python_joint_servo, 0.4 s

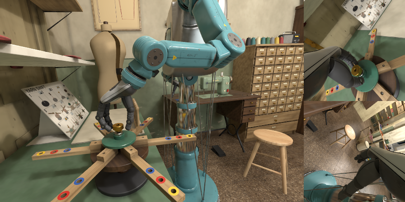R joints -31 49 -33 116 -129 81 28, 1 -254 79, 3 28 -96, -100 -4 -4, 96, tips 15 -12 123, 21 106 124, 4 106 125. L joints -17 30 33 93 56 -63 -39, 313 516 166, 0 0 -100, -99 12 0, 39, tips 15 -20 124, 24 -74 125, 7 -74 125. Torso joints 539. Base. Camera 204 900 329, 2 -97 -24, -100 -1 -5
right.servo_j([-0.534, 0.856, -0.581, 2.025, -2.244, 1.418, 0.496])
right.gripper.move(0.096)
right.move_thumb(0.015, -0.012, 0.123)
right.move_index(0.021, 0.106, 0.124)
right.move_middle(0.004, 0.106, 0.125)
left.servo_j([-0.294, 0.520, 0.584, 1.624, 0.985, -1.100, -0.674])
left.gripper.move(0.039)
left.move_thumb(0.015, -0.020, 0.124)
left.move_index(0.024, -0.074, 0.125)
left.move_middle(0.007, -0.074, 0.125)
torso.move(0.539)
base.move(0.000, 0.000, 0.000)

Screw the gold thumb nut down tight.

right.servo_j([-0.534, 0.856, -0.581, 2.028, -2.244, 1.419, 0.498])
left.servo_j([-0.184, 0.188, 0.612, 1.859, 0.144, -1.161, 0.208])
